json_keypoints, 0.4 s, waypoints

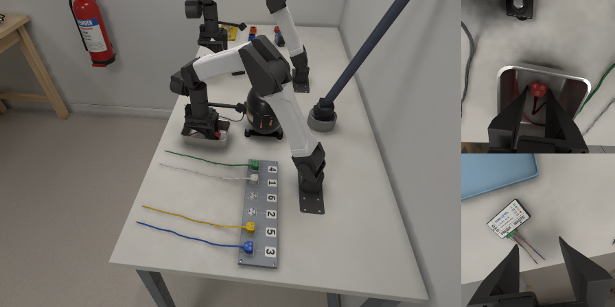R 401 -293 119, -6 3 -100, 6 100 2, 75. L 379 127 20, -2 3 -100, 9 100 3, 36. Camera 230 866 700, 9 -69 -72, -99 -12 -1
{"right": {"points": [407.5, -295.9, 238.8, 398.0, -340.0, 117.8, 403.5, -245.1, 120.2]}, "left": {"points": [381.8, 123.1, 140.1, 382.0, 154.7, 21.0, 377.0, 98.6, 19.4]}}

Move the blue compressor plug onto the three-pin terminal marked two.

{"right": {"points": [407.5, -295.8, 238.8, 398.0, -339.9, 117.9, 403.5, -245.1, 120.2]}, "left": {"points": [381.2, 123.4, 140.9, 380.5, 155.5, 21.8, 375.4, 99.4, 20.1]}}
